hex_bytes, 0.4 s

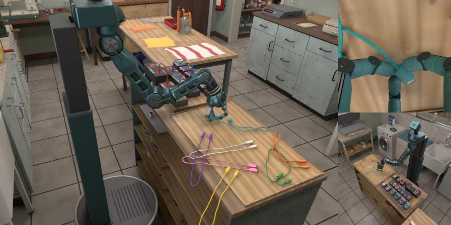R 244 800 1174, 0 100 -2, -96 0 27, 15, tips 0 -10 135, 19 11 137, -14 8 135. Base. Camera 1717, 1 54 84, 100 -1 0

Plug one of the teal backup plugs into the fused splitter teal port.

663C578F282B7CA689FF4800800800800800800800800800800800800
